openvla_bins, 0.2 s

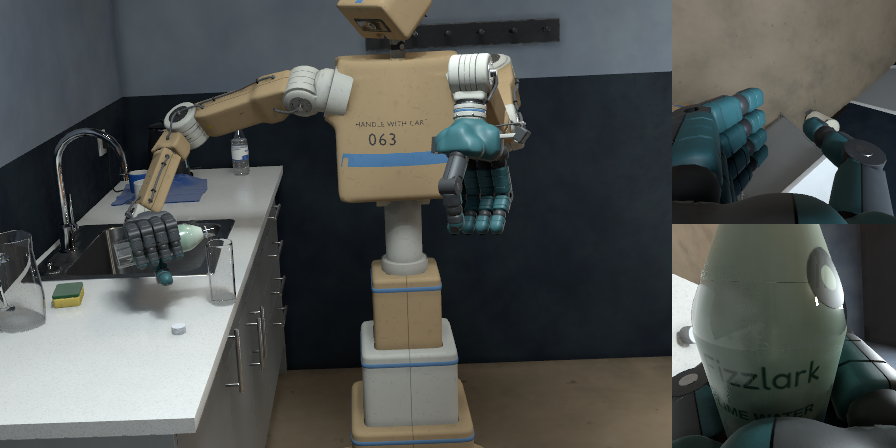R -395 62 2020, 34 25 -91, -15 -94 -32, 10, tips 0 -65 180, 43 -28 143, 14 -28 143, -14 -28 143, -43 -28 143. L 235 -10 1623, -4 100 -8, -56 -9 -82, 49, tips 0 39 180, 43 -35 184, 14 -35 184, -14 -35 184, -43 -35 184. Camera 772, -5 -96 -28

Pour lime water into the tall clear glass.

128 128 127 128 127 131 0 128 128 128 128 128 128 128 128 128 128 128 128 128 128 128 128 128 128 128 128 128 79 128 128 128 128 128 128 128 128 128 128 128 128 128 128 128
